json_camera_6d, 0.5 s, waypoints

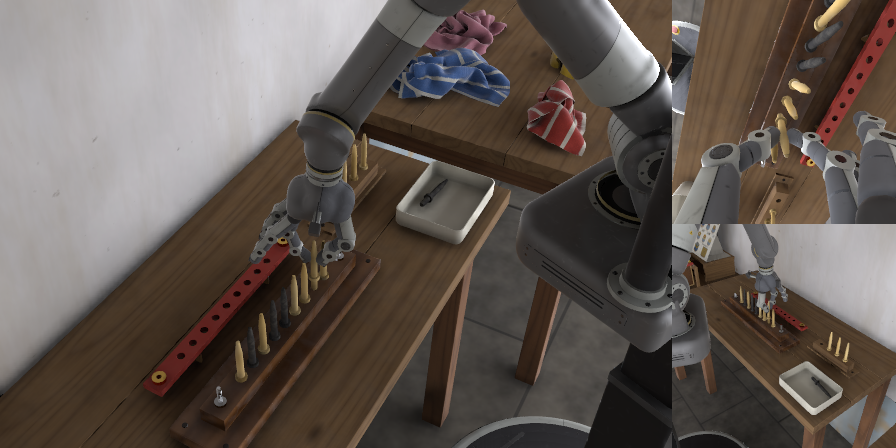R -39 52 1461, -11 74 66, -98 -18 5, 6, tips 0 -16 175, 30 99 175, 0 13 178, -30 95 176. Base. Camera 1965, 1 -75 -66
{"arm": {"position": [-0.039, 0.052, 1.461], "rotation": [-0.156, 0.642, -0.750, -0.982, -0.183, 0.048], "gripper": 0.006, "thumb": [0.000, -0.016, 0.175], "index": [0.030, 0.099, 0.175], "middle": [0.000, 0.013, 0.178], "ring": [-0.030, 0.095, 0.176]}, "base": [0.000, 0.000, 0.000]}

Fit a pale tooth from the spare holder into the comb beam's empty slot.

{"arm": {"position": [-0.040, 0.068, 1.476], "rotation": [-0.157, 0.642, -0.750, -0.982, -0.184, 0.048], "gripper": 0.000, "thumb": [0.000, -0.004, 0.170], "index": [0.030, 0.099, 0.175], "middle": [0.000, -0.007, 0.168], "ring": [-0.030, 0.095, 0.176]}, "base": [0.000, 0.000, 0.000]}
